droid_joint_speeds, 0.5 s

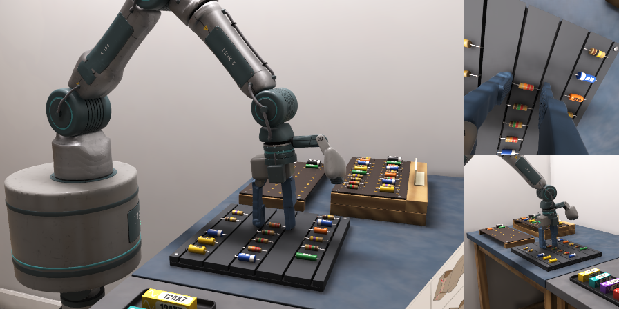R joints 32 38 100 2 35 80, 538 -312 15, 11 -5 -99, 91 -39 12, 52. Torso joints 161. Camera 392 -1283 394, 3 97 -23, 100 -3 -1

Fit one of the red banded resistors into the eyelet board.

[0.00, 0.00, 0.00, 0.01, 0.01, -0.01, 0.51, 0.000]
